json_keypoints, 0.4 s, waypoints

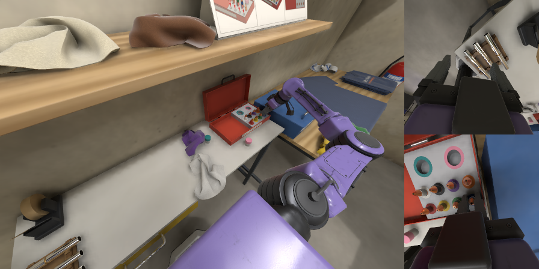R 381 -727 49, 38 -2 -93, -6 -100 0, 16. L 319 380 121, 0 0 -100, 64 -77 0, 94. Base. Head -38 48. Camera 112 -49 554, 53 -41 -74, -62 -79 0
{"right": {"points": [336.0, -724.5, 160.4, 382.3, -708.9, 49.3, 380.2, -745.1, 49.3]}, "left": {"points": [319.6, 380.3, 241.4, 355.6, 336.2, 121.3, 282.4, 423.6, 121.4]}, "base": [0.0, 0.0, 0.000], "head": [-0.665, 0.838]}

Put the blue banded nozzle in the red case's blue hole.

{"right": {"points": [336.0, -724.0, 164.2, 382.8, -700.9, 53.1, 379.8, -752.0, 53.0]}}
